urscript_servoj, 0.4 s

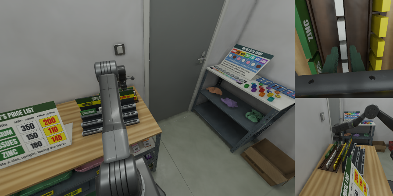R joints 10 70 40 0 70 -93, 750 -183 64, 0 1 -100, -99 12 0, 22. Torso joints 540. Base. Camera -90 -35 733, 68 -31 -66, -41 -91 0
servoj([0.1690, 1.2238, 0.6905, 0.0048, 1.2285, -1.6209])
rq_move(204)
set_torso([0.540])
set_base([0.000, 0.000, 0.0000])

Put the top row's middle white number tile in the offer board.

servoj([0.1692, 1.2180, 0.6894, 0.0048, 1.2345, -1.6210])
rq_move(255)
set_base([0.000, 0.000, -0.0002])
